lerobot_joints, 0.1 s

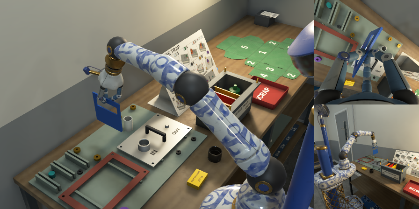R joints -17 41 -33 59 26 67 76, 700 3 281, 32 2 -95, 3 -100 -1, 1, tips 0 -10 146, 5 5 146, -6 5 144. Torso joints 578. Base. Camera -133 763 1057, 50 -64 -59, -79 -61 -1
{"j1.pos": -16.6, "j2.pos": 40.9, "j3.pos": -33.0, "j4.pos": 59.0, "j5.pos": 25.8, "j6.pos": 67.3, "j7.pos": 75.9, "grip.pos": 1, "thumb_x.pos": 0.0, "thumb_y.pos": -10.3, "thumb_z.pos": 146.4, "index_x.pos": 5.0, "index_y.pos": 5.2, "index_z.pos": 145.8, "middle_x.pos": -6.4, "middle_y.pos": 5.3, "middle_z.pos": 144.4, "t1.pos": 577.6, "forward.pos": 0.0, "left.pos": 0.0, "turn_left.pos": 0.0}

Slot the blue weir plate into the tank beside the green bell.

{"j1.pos": -13.5, "j2.pos": 36.9, "j3.pos": -33.4, "j4.pos": 60.1, "j5.pos": 25.0, "j6.pos": 70.5, "j7.pos": 72.3, "grip.pos": 2, "thumb_x.pos": 0.0, "thumb_y.pos": 5.9, "thumb_z.pos": 137.3, "index_x.pos": -11.8, "index_y.pos": -7.1, "index_z.pos": 132.8, "middle_x.pos": 8.5, "middle_y.pos": -4.9, "middle_z.pos": 133.4, "t1.pos": 577.6, "forward.pos": 0.0, "left.pos": 0.2, "turn_left.pos": 0.0}
